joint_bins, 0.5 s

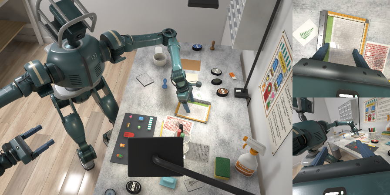R joints 74 86 -77 93 -1 91 -93, 364 -314 239, -13 99 0, 99 13 0, 90. L joints 86 73 -94 106 -115 74 69, 489 413 30, 34 20 -92, 51 -86 0, 76. Torso joints 268. Base. Camera 1090 -317 1086, -55 40 -73, 60 80 -2

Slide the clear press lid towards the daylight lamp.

128 128 128 128 128 128 128 209 125 140 131 164 136 143 147 177 128 128 128 128
